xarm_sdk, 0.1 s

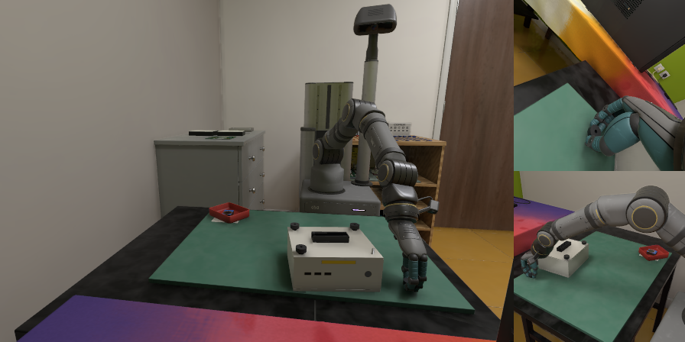R 653 132 686, 0 0 -100, 100 0 0, 14, tips 13 26 104, 20 52 106, 5 53 105. Base. Camera 1182 -65 1010, -96 -19 -21, -20 98 0
arm.set_servo_cartesian([653.3, 132.3, 686.2, -179.7, 0.3, 89.7])
arm.set_gripper_position(149)
arm.move_thumb(12.9, 25.6, 104.2)
arm.move_index(20.0, 52.0, 105.7)
arm.move_middle(5.2, 52.6, 104.9)
base.move(0.0, 0.0, 0.0)

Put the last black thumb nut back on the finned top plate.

arm.set_servo_cartesian([653.6, 131.0, 714.6, -179.7, 0.3, 93.7])
arm.set_gripper_position(6)
arm.move_thumb(13.6, 33.1, 101.8)
arm.move_index(19.0, 46.5, 104.4)
arm.move_middle(5.2, 49.2, 103.9)
base.move(0.0, -0.1, 0.0)
